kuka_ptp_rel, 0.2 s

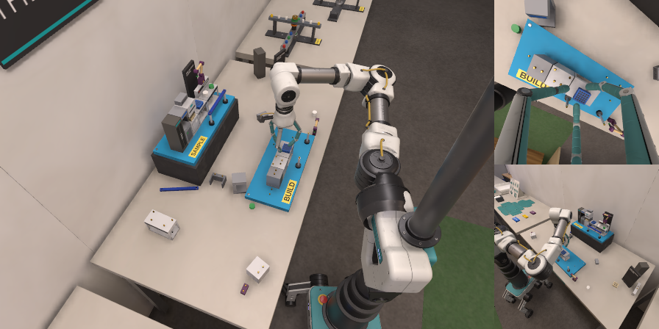R joints 92 104 -73 120 -85 104 -57, 303 -473 137, -2 -5 -100, -29 -95 5, 41, tips 0 -23 198, 25 14 199, -26 15 199. Torso joints 277. Base. Camera 359 336 1084, 6 -60 -80, -100 -6 -3

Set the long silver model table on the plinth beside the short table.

PTP_REL {A1 -0.41, A2 -9.37, A3 2.23, A4 -2.77, A5 0.26, A6 2.27, A7 0.44}
GRIP(72.5)
SET_thumb({thumb_x 0.0, thumb_y -12.5, thumb_z 0.3})
SET_index({index_x 9.5, index_y 5.0, index_z 0.1})
SET_middle({middle_x -8.6, middle_y 4.9, middle_z 0.1})
